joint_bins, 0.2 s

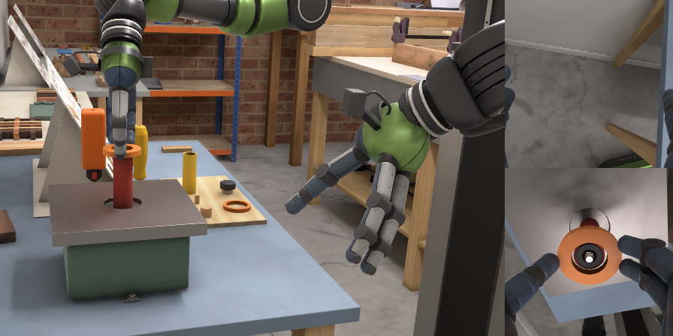R joints 3 27 71 36 -79 116, 668 -186 216, 1 1 -100, -50 -87 -1, 51, tips 0 -35 145, 12 33 146, -12 34 147. L joints 16 14 84 53 -91 48, 647 243 221, 59 -17 -79, -27 -96 1, 126, tips 0 75 145, 12 -74 147, -12 -74 147. Torso joints 806. Base. Camera 1111 682 466, -60 -75 -28, -78 62 5

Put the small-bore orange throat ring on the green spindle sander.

128 128 119 129 135 123 74 128 128 128 128 128 128 128 128 128 128 128 128 128 128 128 255 128 128 128 128 128 128 128 128 128 128 128 128 128
